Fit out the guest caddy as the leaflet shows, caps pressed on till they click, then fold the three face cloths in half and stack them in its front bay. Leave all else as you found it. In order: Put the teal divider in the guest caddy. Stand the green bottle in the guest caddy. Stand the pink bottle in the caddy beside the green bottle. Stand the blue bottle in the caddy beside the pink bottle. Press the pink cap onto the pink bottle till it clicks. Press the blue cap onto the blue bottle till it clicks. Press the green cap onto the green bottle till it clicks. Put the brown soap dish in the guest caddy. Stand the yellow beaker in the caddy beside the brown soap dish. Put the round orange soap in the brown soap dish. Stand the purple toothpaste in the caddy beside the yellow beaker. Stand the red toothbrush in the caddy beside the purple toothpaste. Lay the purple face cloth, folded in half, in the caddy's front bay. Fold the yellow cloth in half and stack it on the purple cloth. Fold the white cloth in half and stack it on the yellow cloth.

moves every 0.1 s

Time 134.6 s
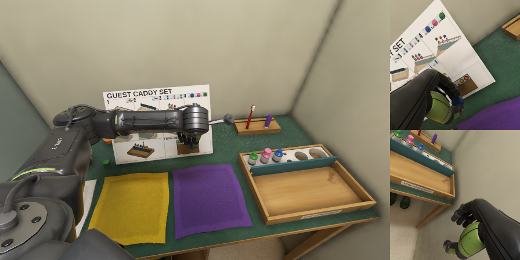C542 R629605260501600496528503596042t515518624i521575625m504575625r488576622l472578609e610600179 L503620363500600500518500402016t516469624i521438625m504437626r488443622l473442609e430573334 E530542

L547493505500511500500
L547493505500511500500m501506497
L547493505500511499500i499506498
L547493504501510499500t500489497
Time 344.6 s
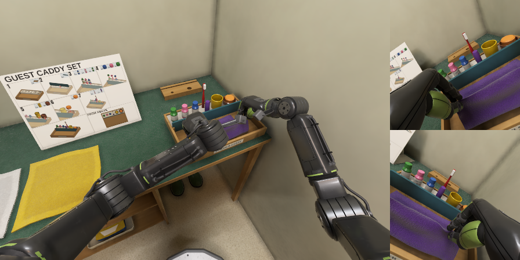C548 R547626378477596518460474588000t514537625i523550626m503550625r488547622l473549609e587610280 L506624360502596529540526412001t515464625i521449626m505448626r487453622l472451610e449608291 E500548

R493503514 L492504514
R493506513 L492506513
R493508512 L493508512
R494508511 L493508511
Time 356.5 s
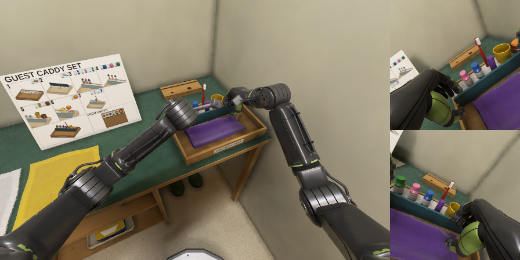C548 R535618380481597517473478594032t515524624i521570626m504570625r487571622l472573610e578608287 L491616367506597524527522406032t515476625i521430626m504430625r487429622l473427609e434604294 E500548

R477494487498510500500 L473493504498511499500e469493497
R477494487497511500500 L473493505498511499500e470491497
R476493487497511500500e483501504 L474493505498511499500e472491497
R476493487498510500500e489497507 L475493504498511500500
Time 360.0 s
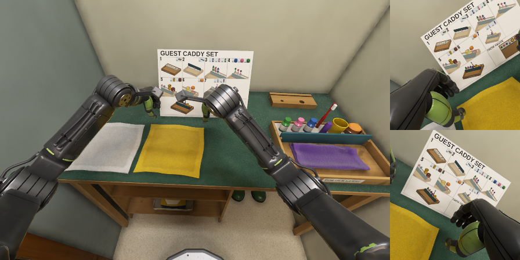C548 R512612367489598515511486598032t515523624i521570626m504570625r487571622l472573610e568605293 L466610373515598513489514402032t515477625i521430626m504430625r487429622l473427609e409595290 E500548

hold
hold
hold
hold
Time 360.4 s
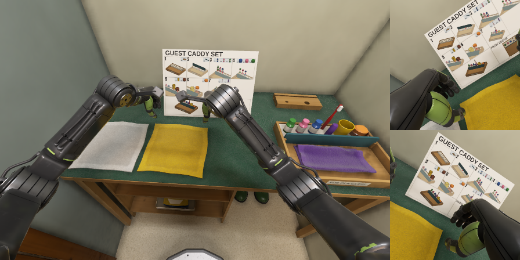C548 R511612367488598515511486598032t515523624i521570626m504570625r487571622l472573610e566605293 L466610373515598513489514402032t515477625i521430626m504430625r487429622l473427609e407595290 E500548

R497498498500500500500
hold
hold
hold
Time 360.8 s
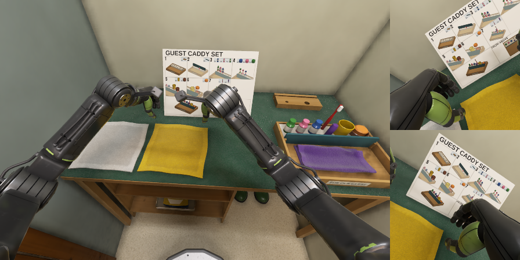C548 R511612367488598515511486598032t515523624i521570626m504570625r487571622l472573610e566605293 L465610373515598513489514402032t515477625i521430626m504430625r487429622l473427609e408595289 E500548

hold
R500503501 L501503501
R499508503499500500500e504496503 L500508504499500500500
R499517507497500501500e506493505 L499517508497500500500
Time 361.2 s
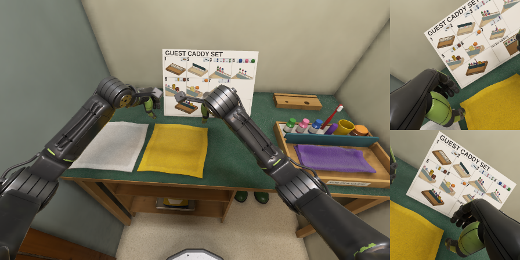C548 R511613367488598515511486598032t515523624i521570626m504570625r487571622l472573610e566605294 L465612373515598512489514402032t515477625i521430626m504430625r487429622l473427609e408596290 E500548

R499523512496501501500e501496503 L499523512496501500500
R498528514495500501500 L499528514495501501500
R497530514495500501500 L498529515495500501500
R498530513496501501500 L498529514495500500500
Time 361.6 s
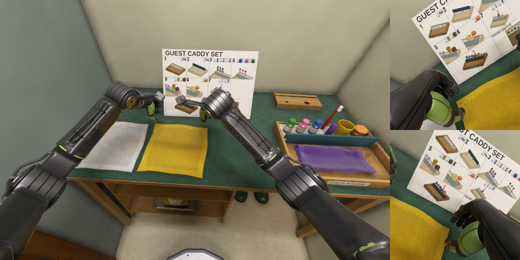C548 R510626373487599507512494599032t515523624i521570626m504570625r487571622l472573610e565604294 L464624379514599504488506401032t515477625i521430626m504430625r487429622l473427609e412597291 E500548

R498528511496501501500 L498528512496500500500
R499523508 L499524508498500501500
R500519506499500501500 L500520505499500501500
R500519503 L501518503499500500500
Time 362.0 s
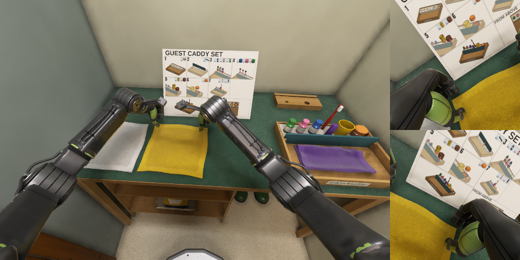C548 R509636377486599503512499599032t515523624i521570626m504570625r487571622l472573610e562605294 L463634383514599500488501401032t515477625i521430626m504430625r487429622l473427609e417598293 E500548

R500518502499500500500 L500518502499500500500
R500515501 L500515501
R500510501 L500511501
R501505500 L500505500
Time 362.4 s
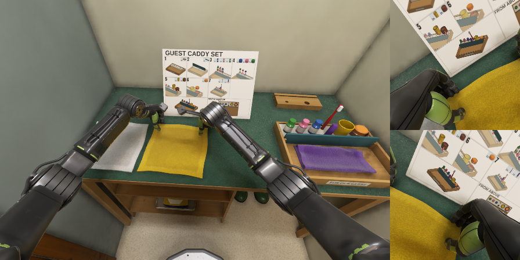C548 R509644378486599502512500599032t515523624i521570626m504570625r487571622l472573610e560606293 L463642385514599498488500401032t515477625i521430626m504430625r487429622l473427609e419599293 E500548

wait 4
R500499499
hold
hold
R500499499 L500498500
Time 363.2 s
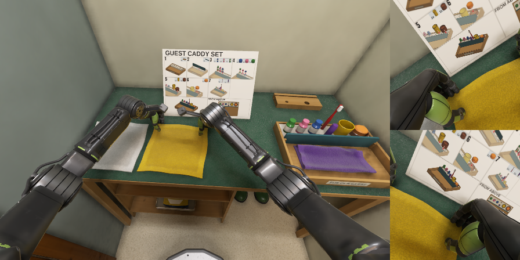C548 R509645378486599502512500599032t515523624i521570626m504570625r487571622l472573610e560606293 L463643385514599499488500401032t515477625i521430626m504430625r487429622l473427609e419599293 E500548

hold
R500498499 L501498499
hold
R500499499
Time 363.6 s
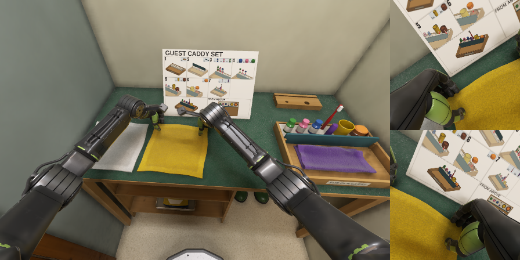C548 R508645378486599502512500599032t515523624i521570626m504570625r487571622l472573610e560606293 L463643385514599499488500401032t515477625i521430626m504430625r487429622l473427609e419599293 E500548

R500503499 L501503499
R500506500 L501507499
R501508500 L501509499
R501507500 L501508499
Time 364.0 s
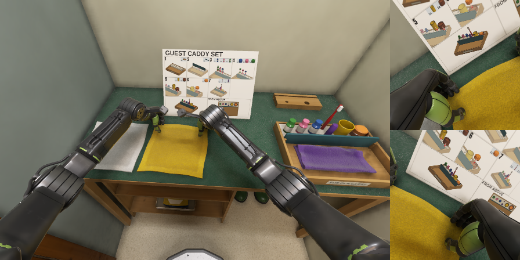C548 R508648378486599502512500599032t515523624i521570626m504570625r487571622l472573610e560606293 L463646385514599498488500401032t515477625i521430626m504430625r487429622l473427609e420600293 E500548

R500506499 L502506498
R500503499 L502504498
R500503499 L502504498499500500500
R500503499m501501501
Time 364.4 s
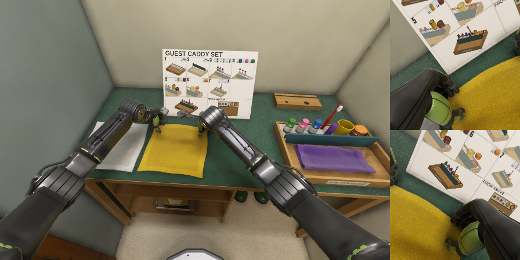C548 R508648379486599502512499599032t515523624i521570625m504570625r487570622l472573610e559607293 L463647386514599499488501401032t515477625i521430626m504430625r487430622l473427609e420600293 E500548

L501503498
Rt501500500r500501499 Lr500499500
Ri499500500 Lm500499501
Rm500502501
hold
Rt501501500r500500501
hold
Rm500503502
Rt500506500i500495500m500497501r500495500l500495500 Lt500494500i500506500m500504501r500505500l500505500
R500502499t500505500m500496501
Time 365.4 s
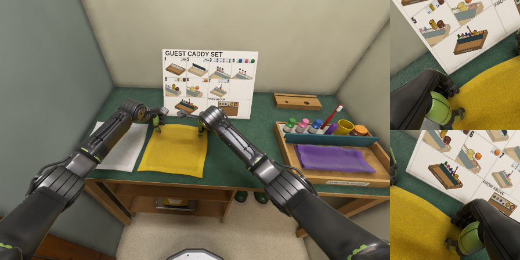C548 R508648379486599502512499599031t515523624i521570626m504569625r487570622l472572610e559607294 L463646386514599499488501401031t515476625i521431626m504430625r487430622l473428609e420600293 E500548

Rt500505500i500494500m500495500r500495500l500495500 Li500506500m500505500r500505500l500505500
Rt500506500i500494500m500495500r500495500l500494500 Lt500494500i500506500m500501500r500505500l500505500
Ri500494500m500495500r500495500l500494500 Lt500495500i500506500r500505500l500505500
Rt500506500i501494500m501500500r500495500l500494500 Lt500495500i500506500r500505500l500505500
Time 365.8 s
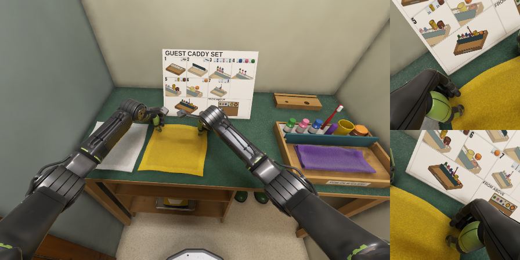C548 R508648379486599503512499599019t515529625i521561626m504565626r487563622l472563610e559606293 L463646386514599499488501401019t515470625i521440626m504432625r487437622l472436609e420600293 E500548

Rt500506500i501494500m500501500r500495500l500493500 Lt500494499i500507499r500506500l500505500
Rt500507500i500494500r500495500l500494500 Lt500493499i500507499r500506500l500506500
Rt500507499i500494499r500494500l500493499 Li500506500r500506500l500506500
Rt500509499i500493499r500494500l500493499 Lt500495500i500505500r500506500l500506500
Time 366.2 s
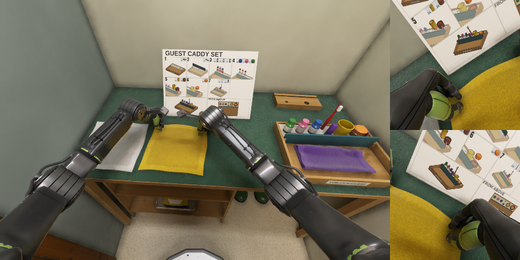C548 R508648379486599502512499599012t515533625i521555626m504566625r487558622l472555609e559607293 L463646386514599499488501401010t515464624i521446626m504432625r487443622l472443609e420600293 E500548

R501503498t500509499i500494499r500494499l500494500 Lt500496500i500506500r500506499l500506500
Rt500506499i500494499r500493499l500495500 L501504497t500495500i500507498r500507499l500506500
Rt500503499i499493499r500493499 Lt500494499r500507499l500506500
Rt501510497i499496498m500499500r501499499l501504500 Lt500493499i500503499r500506500
